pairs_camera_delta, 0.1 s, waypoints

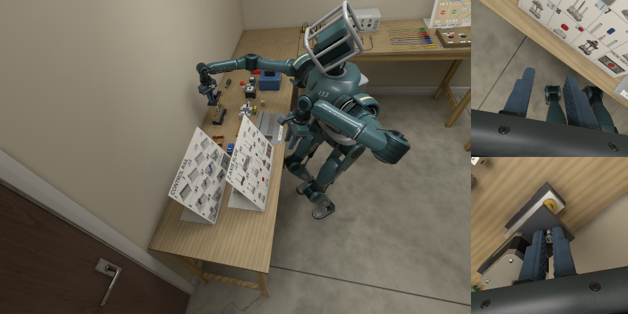R -153 -365 1493, 16 63 76, -69 62 -37, 9. L 225 -60 986, -15 66 73, -17 -75 64, 35. Base. Camera 1912, -16 -63 -76

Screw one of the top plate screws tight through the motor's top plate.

R: position x=+2 y=+7 z=+9 rotation rx=+0.1 ry=+0.1 rz=+0.2 grip=-9 | L: position x=+1 y=+0 z=+0 rotation rx=+0.1 ry=-0.3 rz=+0.1 | base forward=+0 left=+0 turn_left=+0.0
